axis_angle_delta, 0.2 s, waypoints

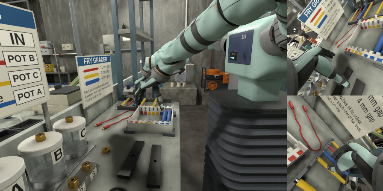R 536 -233 983, -15 3 -99, 97 -16 -15, 24, tips 12 21 105, 18 58 105, 3 57 105. L 472 185 1045, 0 0 -100, -88 48 0, 81, tips 13 10 103, 18 -89 104, 3 -90 105. Base. Camera 460 731 1229, 6 -96 -26, -100 -5 -4

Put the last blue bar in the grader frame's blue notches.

right position: 2.2 -4.1 -0.6; rotation: -0.21 -0.98 0.00 4.7; gripper: 2.4; thumb: 0.0 0.0 0.0; index: 0.0 0.1 0.0; middle: 0.0 0.0 0.0
left position: 0.0 0.0 0.0
base: 0.0 0.0 0.0
